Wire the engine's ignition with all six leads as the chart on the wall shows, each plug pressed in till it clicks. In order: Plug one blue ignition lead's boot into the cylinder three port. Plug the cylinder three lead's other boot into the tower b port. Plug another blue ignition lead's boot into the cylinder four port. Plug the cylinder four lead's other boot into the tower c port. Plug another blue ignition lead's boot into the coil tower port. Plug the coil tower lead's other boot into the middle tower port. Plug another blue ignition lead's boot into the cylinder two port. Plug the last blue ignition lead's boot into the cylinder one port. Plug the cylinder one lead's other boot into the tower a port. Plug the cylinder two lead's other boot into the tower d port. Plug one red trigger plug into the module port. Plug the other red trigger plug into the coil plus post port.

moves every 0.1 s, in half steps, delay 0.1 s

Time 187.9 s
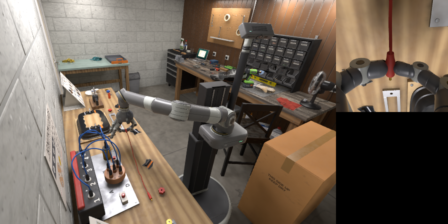C529 R438681504499600500408499461007t500482657i530600675m500512660r470597675e524607457

R500392486474514488500e490454574
R500392486472516490500
R502396486470518490500
R506396487468520490500
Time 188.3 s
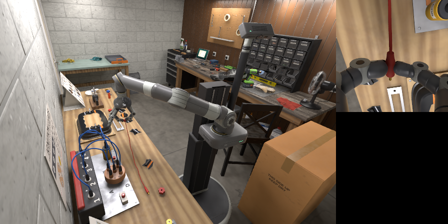C529 R438661501505599484405500470007t500482657i530599675m500512660r470595676e523599469

R510398488469524492500
R515404490471526494500e511466547
R517410490471526496500e515468532
R517416492473528498500
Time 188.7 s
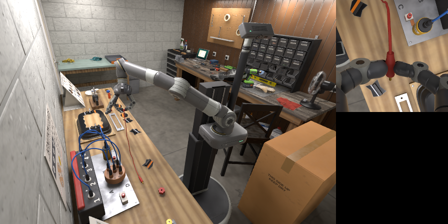C529 R441636498504592460401500490007t500482657i530599675m500512660r470595676e526588483

R521422493476530499500
R523428495476530501500e541450502
R525436494478530501500
R528442498480532501500
